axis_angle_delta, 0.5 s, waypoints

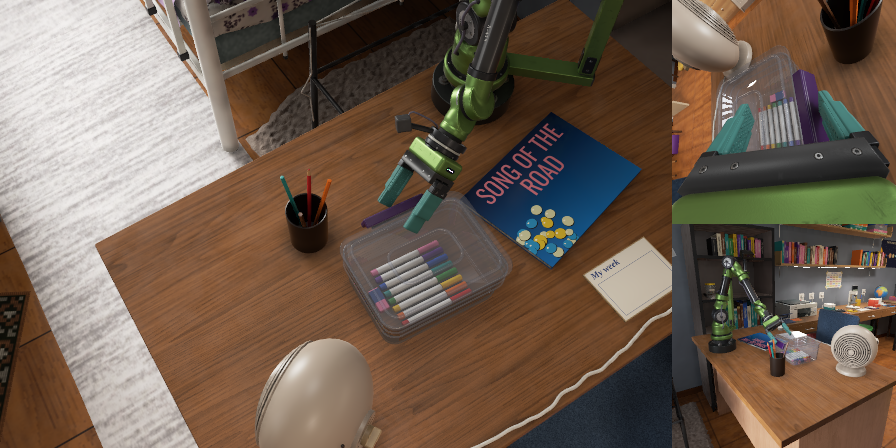R 406 -85 132, 69 -40 -61, -70 -59 -40, 85. Camera 1067 -18 1172, -50 -14 -85, -23 97 -2

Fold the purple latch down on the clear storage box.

position: 0.5 0.5 -1.1; rotation: 0.56 -0.51 0.65 0.1
